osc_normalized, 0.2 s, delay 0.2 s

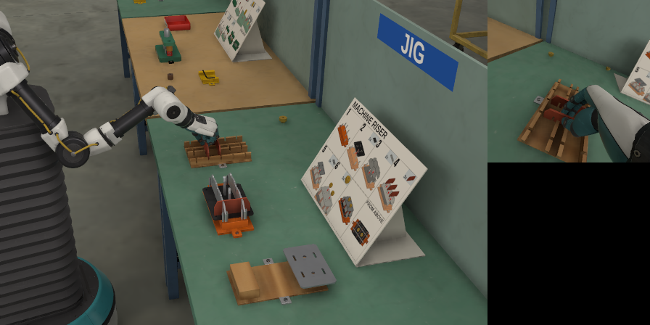R 594 -275 53, 14 31 -94, 98 -20 8, 0, tips 15 39 124, 24 53 125, 6 54 125, -10 40 61, -21 40 55. Base. Camera -19 -1881 960, 37 79 -50, 91 -42 1

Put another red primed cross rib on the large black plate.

[0.002, -0.002, 0.104, 0.000, 0.000, 0.000, 1.00, 0.000, 0.000, 0.000, 0.000, 0.000, 0.000, 0.000, 0.000, 0.000, 0.000, 0.000, 0.000, 0.000, 0.000, 0.000, 0.000, 0.000, 0.000]
